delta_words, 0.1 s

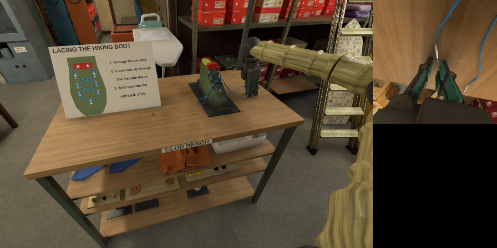R 343 448 810, 24 97 4, -17 0 99, 18. Camera 472, 0 63 77, 100 0 0

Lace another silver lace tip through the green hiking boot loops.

R down 1 tipaway 0 open 1
